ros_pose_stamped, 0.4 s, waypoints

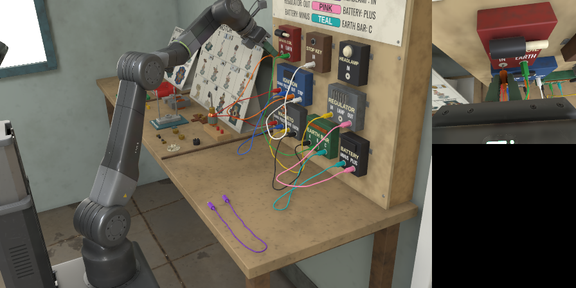R 739 207 1173, 70 -2 -71, -2 -100 0, 13. Base. Camera -46 -1096 1541, 36 83 -42, 91 -42 -6
pose: {position: {x: 0.7388, y: 0.2066, z: 1.1733}, orientation: {x: 0.925, y: -0.010, z: 0.379, w: 0.006}}
gripper: {position: 0.0133}
base: {forward: 0.0000, left: 0.0000, turn_left: 0.000}

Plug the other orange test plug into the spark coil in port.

pose: {position: {x: 0.7489, y: 0.2063, z: 1.1737}, orientation: {x: 0.925, y: 0.000, z: 0.381, w: 0.001}}
gripper: {position: 0.0004}
base: {forward: -0.0003, left: 0.0000, turn_left: 0.000}
